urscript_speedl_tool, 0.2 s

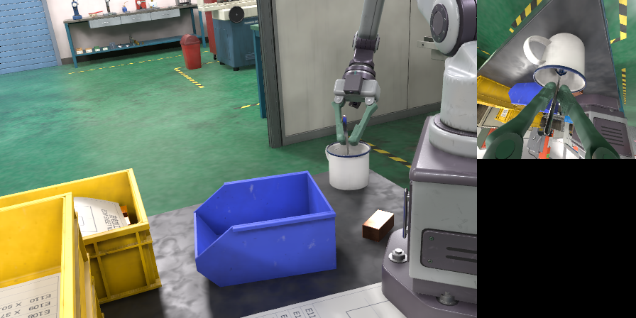R 190 328 876, -31 79 -54, 88 2 -48, 5. Camera 1208, -4 37 93, 99 11 0

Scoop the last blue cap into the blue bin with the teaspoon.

speedl(in_tool([0.013, 0.001, -0.011, 0.00, 0.00, 0.00]), a=5)
rq_move(255)
